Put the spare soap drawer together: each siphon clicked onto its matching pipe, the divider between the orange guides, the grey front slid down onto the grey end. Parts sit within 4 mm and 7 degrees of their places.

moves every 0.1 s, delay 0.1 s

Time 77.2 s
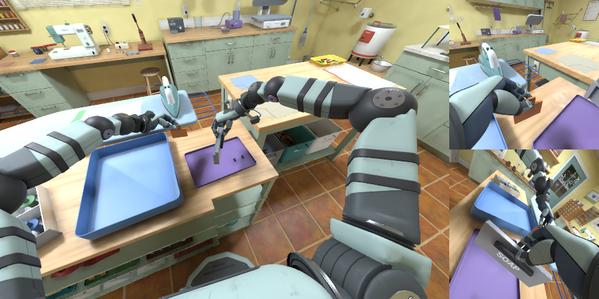C549 R499601355486598484402488513007t513534604i518554607m503554606r492534555e577542310 L450605372574567510515498401000t513465604i518452605m503452604r492466556e400560274 E486549

R512499496500518500500
R512500496500518500500
R512500496500518500500
R512499496500518500500
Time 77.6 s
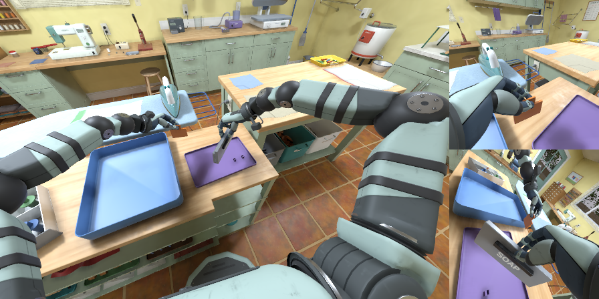C549 R504601354482598488409488539007t513534604i518554607m503554606r492534555e586541306 L450605372574567510515498401000t513465604i518452605m503452604r492466556e400560275 E486549

R512499496500518500500
R512499495500518500500
R512500495500518500500
R512500496500518500500
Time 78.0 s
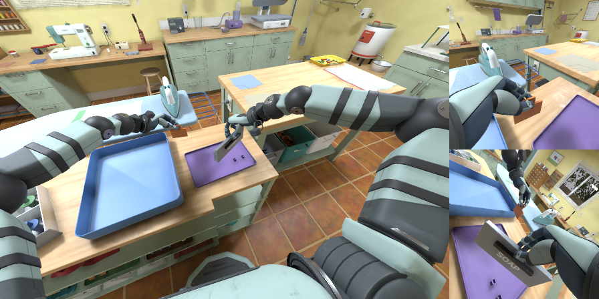C549 R509601353480598493422488562007t513534604i518554607m503554606r492534555e593541301 L450605372574567510515498401000t513465604i518452605m503452604r492466556e400560275 E486549

R512499496500518500500
R511499496501518500500
R511499496501518500500
R511499495500518500500e501498498
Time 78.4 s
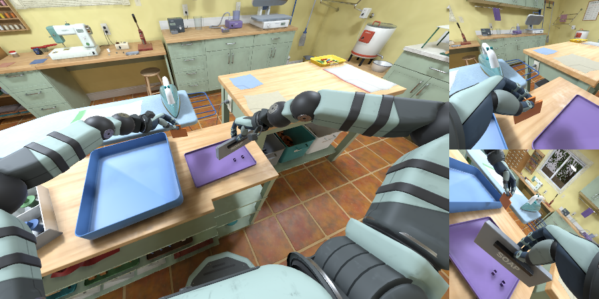C549 R514601352478598500442487580007t512534604i518554607m503554606r492534555e597540297 L450605372574567510515498401000t513465604i518452605m503452604r492466556e400560275 E486549

R511499495500518500500
R511500496500518500500
R511500496500517500500
R509499496499515500500
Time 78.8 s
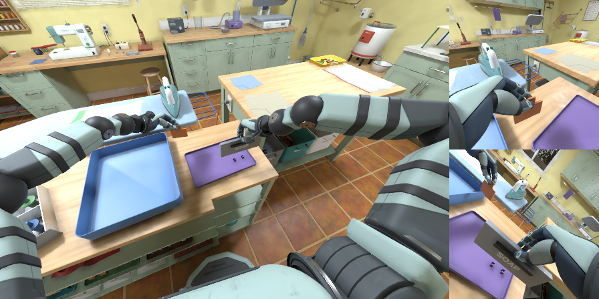C549 R519602351479598505466487593007t512534604i518554607m503554606r492534555e598539296 L450606372574567510515498401000t513465604i518452605m503452604r492466556e400561275 E486549

R508499496499513499500
R506499497500510499500
R504500498500507500500
hold
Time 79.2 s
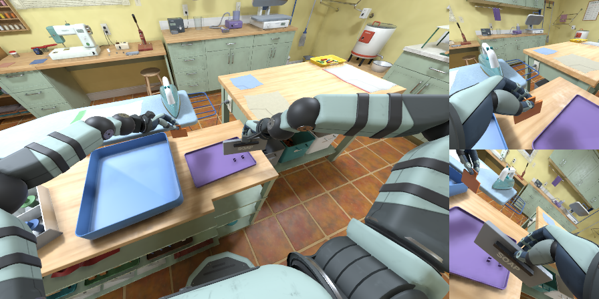C549 R522602350481598508483488598007t512534604i518554607m503554606r492534555e595535295 L450606373574567510515498401000t513465604i518452605m503452604r492466556e400561275 E486549

R501499499500501500500
hold
hold
hold
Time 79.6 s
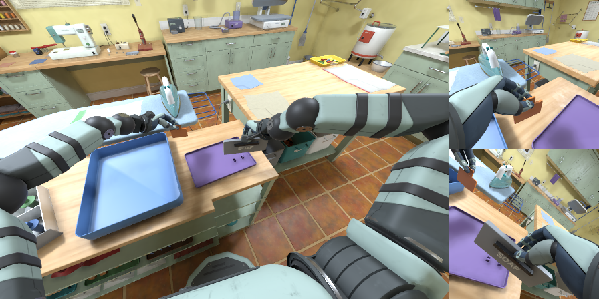C549 R523602350481598509485488598007t512534604i518554607m503554606r492534555e594535295 L450606372574567510516498401000t513465604i518452605m503452604r492466556e400561275 E486549

hold
R499499498
hold
hold
hold
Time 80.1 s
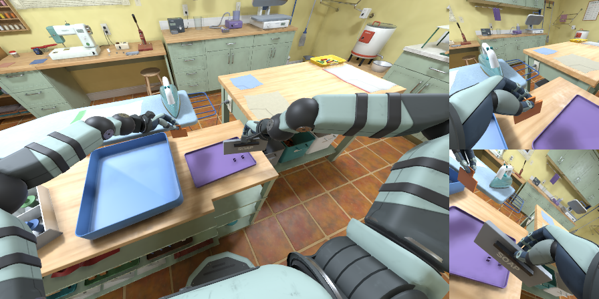C549 R522602350481598509484488598007t512534604i518554607m503554606r492534555e594534295 L450605372574567510516498401000t513465604i518452605m503452604r492466556e400561275 E486549

B500503503
B500511512
B500522526
R495498498 B500534540
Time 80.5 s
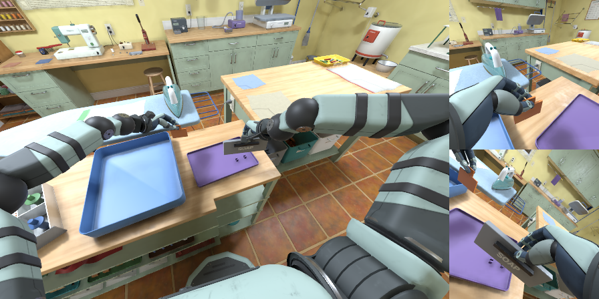C549 R522602350480598508485488598007t512534604i518554607m503554606r492534555e594534294 L450605372573567510515498401000t513465604i518452605m503452604r492466556e400561276 E486549

B500545551
B500554561
B499559568
B498563573
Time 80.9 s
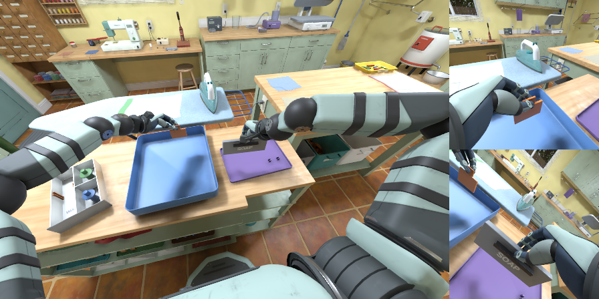C549 R521602350481598508484489598007t512534604i518554607m503554606r492534555e593534295 L449606372574567510516498401000t513465604i518452605m503452604r492466556e399561274 E486549

B498565575
B498564574
B498562572
B498557565
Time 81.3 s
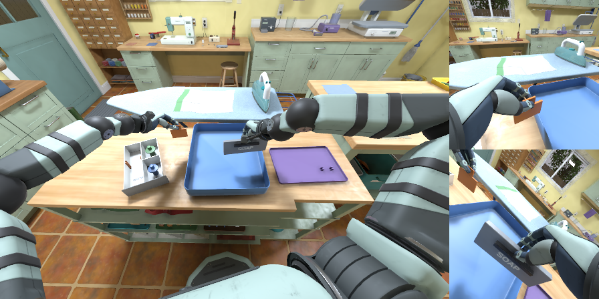C549 R523602350481598508484488598007t512534604i518554607m503554606r492534555e600534293 L450605372574567510515498401000t513465604i518452605m503452604r492466556e405560278 E486549

B499550557
B499541547
B500530536
B500518522
